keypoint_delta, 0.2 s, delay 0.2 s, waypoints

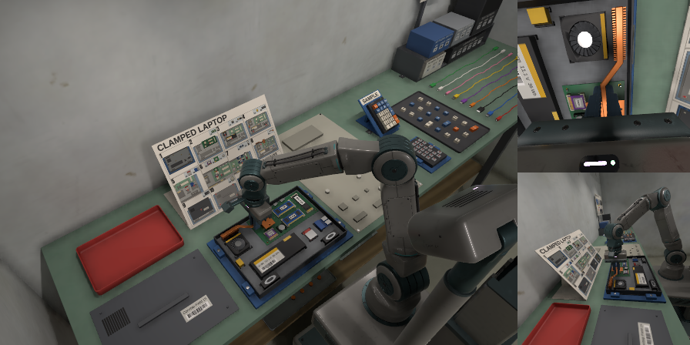R -29 937 659, 0 100 0, -60 0 80, 8. Base. Camera 986, -1 73 68, 100 2 0

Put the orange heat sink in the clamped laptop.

R500507500495500507505500495 B500500501
